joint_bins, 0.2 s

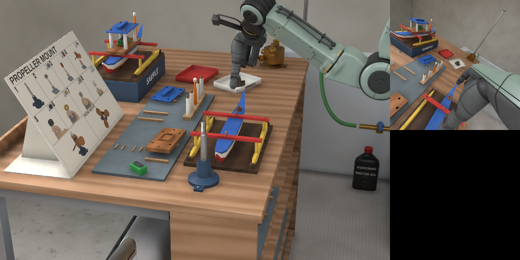R joints -5 8 112 -34 -100 69, 580 -64 191, 17 6 -98, 29 -96 -1, 76, tips 20 -10 148, 20 117 150, 8 53 90, -13 48 79. Torso joints 775. Base. Camera -31 1499 804, 39 -82 -42, -91 -42 -1

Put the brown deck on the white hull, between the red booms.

134 125 127 147 147 114 149 128 131 128 128 128 128 128 128 128 128 128 128 128 128 128 128
